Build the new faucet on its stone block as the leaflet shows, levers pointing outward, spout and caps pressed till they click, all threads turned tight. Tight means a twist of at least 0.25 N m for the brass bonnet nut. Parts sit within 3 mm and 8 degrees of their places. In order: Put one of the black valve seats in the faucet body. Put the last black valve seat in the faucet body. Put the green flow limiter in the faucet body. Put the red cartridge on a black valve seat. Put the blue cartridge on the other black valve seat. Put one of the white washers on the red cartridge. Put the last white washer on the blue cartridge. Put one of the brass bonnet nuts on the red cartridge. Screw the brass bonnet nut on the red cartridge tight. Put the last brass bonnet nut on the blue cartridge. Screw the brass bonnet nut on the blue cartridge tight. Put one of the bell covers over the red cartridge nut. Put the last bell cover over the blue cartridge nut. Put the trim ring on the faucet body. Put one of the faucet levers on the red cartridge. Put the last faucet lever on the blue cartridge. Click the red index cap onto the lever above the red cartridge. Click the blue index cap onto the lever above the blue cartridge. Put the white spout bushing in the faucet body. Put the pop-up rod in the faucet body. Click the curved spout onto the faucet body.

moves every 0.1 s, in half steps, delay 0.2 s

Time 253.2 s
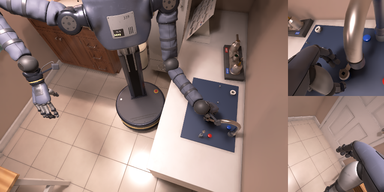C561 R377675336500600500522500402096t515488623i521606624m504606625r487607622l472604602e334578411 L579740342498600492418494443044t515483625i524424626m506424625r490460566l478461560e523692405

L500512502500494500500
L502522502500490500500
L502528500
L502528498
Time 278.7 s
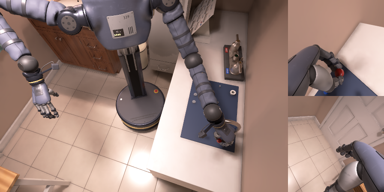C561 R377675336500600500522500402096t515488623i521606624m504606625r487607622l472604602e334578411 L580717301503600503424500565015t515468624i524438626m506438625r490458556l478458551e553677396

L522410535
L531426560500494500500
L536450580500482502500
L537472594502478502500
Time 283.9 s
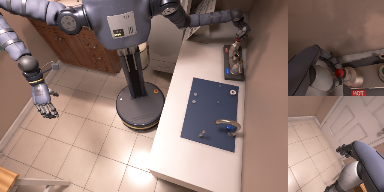C561 R377675336500600500522500402096t515488623i521606624m504606625r487607622l472604602e334578411 L651718478499600504402500482015t515468625i524439626m506438625r490457556l478458551e548680482

L500508500
Lt501487496i499508498m500505498
Lt501489497i499507498
Lt501487496i498508498
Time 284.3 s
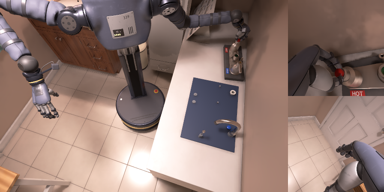C561 R377675336500600500522500402096t515488623i521606624m504606625r487607622l472604602e334578411 L651720478499600504402500482015t515468625i524439626m506438625r490457556l478458551e548680482

Lt501485496i498509497m500506498
L500504502t503476491i497513495m500511496r500500501l501501501
L500510502t505464483i497520492m499517492
L500516502t506460479i497522491m499519491
L500520502
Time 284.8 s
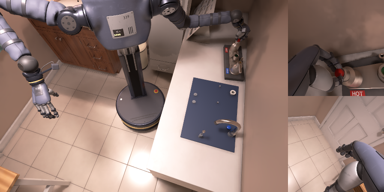C561 R377675336500600500522500402096t515488623i521606624m504606625r487607622l472604602e334578411 L651720478499600504402500482015t515468624i523439625m507439625r490457556l478458551e548680482

L500526502i494520491r500499499l500500499
L500532500m496519490
L498538500t506460479i493517492
L498542504
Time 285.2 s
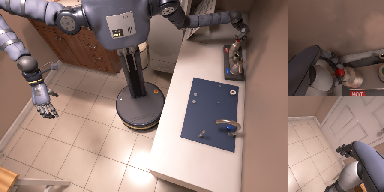C561 R376675336500600500522500402096t515488623i521606624m504606625r487607622l472604602e334578411 L651720478501600504402501482013t513468624i525441625m510438625r490457556l478459551e548680482

L498542504
L498542504
hold
hold
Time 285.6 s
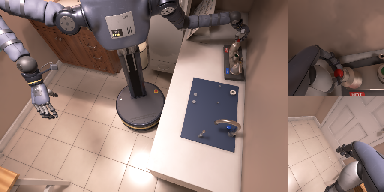C561 R376675336501600500522500402096t515488623i521606624m504606625r487607622l472604602e333578411 L651721478502600504402502482013t511468624i525442625m510438624r490457556l478459551e548681481

hold
L498522504
L498504504t507468487i496513495m496515495
L500502504t502490497i498505498m498506498
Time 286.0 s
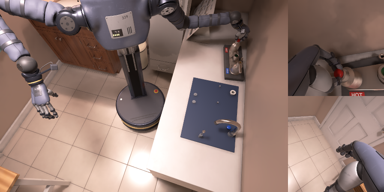C561 R376675336501600500522500402096t515488623i521606624m504606625r487607622l472604602e334578411 L651721478501600504402502482013t510468624i525442624m510438624r490457556l478459551e548681481

Lt500502500i500500499m500501499
Lt500502500i500498500m501499499
Lt500503500i500497500m501498499
Lt500504500i500497500m501497500
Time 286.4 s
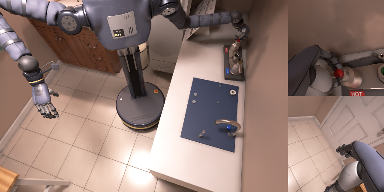C561 R377675336500600500522500402096t515488623i521606624m504606625r487607622l472604602e334578411 L651720478499600504402500482016t510470624i525440624m509437624r490457556l478459551e548680482

Lt502504500i499495500m499495500r500502503l500500503
Lt503502500i499495500m497495501r500501503l500501503
L500496500t504501501i498496501m497499501r500502506l501502506
L500482500i499499501m498502501r500501503l500501504
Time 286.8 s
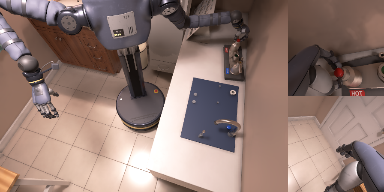C561 R377675336500600500522500402096t515488623i521606624m504606625r487607622l472604602e334578411 L651721478499600504402500482025t511474624i525435625m510432624r490458557l478459552e548680482

L500462496l500500503
L495438480i500501500r500500502l500500502
L490424461t501503500i500496500m499496500
L481440435500508500500t501509500i500491500m499491500r500500502
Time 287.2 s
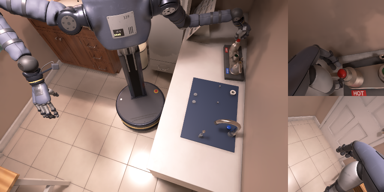C561 R377675336500600500522500402096t515488623i521606624m504606625r487607622l472604602e334578411 L650715478499600504402500482027t514474625i524433626m507433625r490459561l478460557e548680482

L474468415498518500500r500500502l501500501
L469492400498520502500m500495500r500500502
L469502396498518502500t500502500e497512484
L471508394496518502500r500501501l500501501
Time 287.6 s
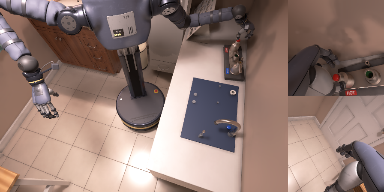C561 R377675336500600500522500402096t515488623i521606624m504606625r487607622l472604602e334578411 L646705463500600503400500490042t515482625i524425626m506425625r490459564l479460559e549680482

L471510396496518502500r500501501
L469510394498518500500
L469508394498518500500
L469508396496516502500
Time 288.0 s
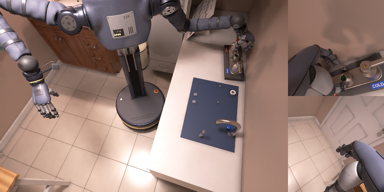C561 R377675336500600500522500402096t515488623i521606624m504606625r487607622l472604602e334578411 L639706440499600502400499503044t515483625i524424626m506424625r490460566l479461560e548683477

L469508396496516502500
L469508396498518500500
L469508394498518500500
L469508394496516500500e516506461
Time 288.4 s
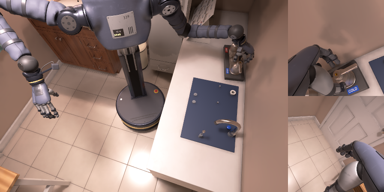C561 R377675336500600500522500402096t515488623i521606624m504606625r487607622l472604602e334578411 L632708417499600500401499516044t515483625i524424626m506424625r490460566l478461560e549686470

L469508396496516502500
L471508396498518502500
L471508396498518500500
L469508396496518500500
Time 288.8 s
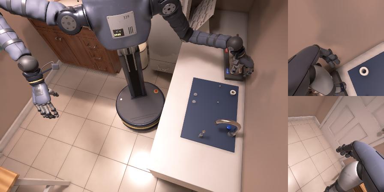C561 R377675336500600500522500402096t515488623i521606624m504606625r487607622l472604602e334578411 L626710394499600499404499528044t515483625i524424626m506424625r490460566l478461560e553688461

L469508394496518500500
L469508394498518500500
L469512398498518502500
L473518405496520502500
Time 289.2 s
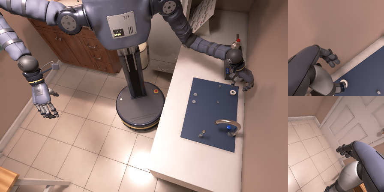C561 R377675336500600500522500402096t515488623i521606624m504606625r487607622l472604602e334578411 L619711372499600498409500541044t515483625i524424626m506424625r490460566l478461560e555689449

L476526413496522500500
L478536423496514500500
L479544433
L483550439
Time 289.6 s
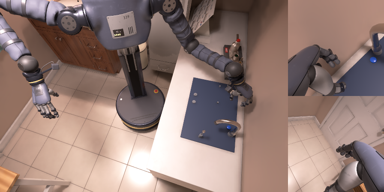C561 R377675336500600500522500402096t515488623i521606624m504606625r487607622l472604602e334578411 L613716351498600496416500554044t515483625i524424626m506424625r490460566l478461560e557689436

L487556445
L488562451
L490566457
L493556470
